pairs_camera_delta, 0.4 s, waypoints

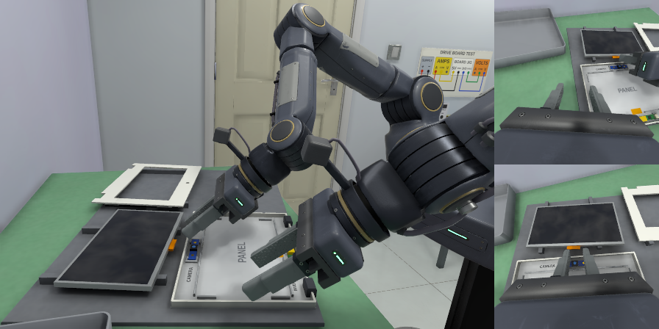R -96 106 580, -77 62 17, -4 -31 95, 25. L 14 128 401, -76 56 34, 17 -33 93, 50. Camera 341, 4 -95 -31

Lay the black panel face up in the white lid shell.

R: position x=-61 y=-38 z=+65 rotation rx=-7.1 ry=+1.7 rz=+2.2 grip=+25 | L: position x=-88 y=-2 z=+26 rotation rx=+3.9 ry=-3.5 rz=-1.9
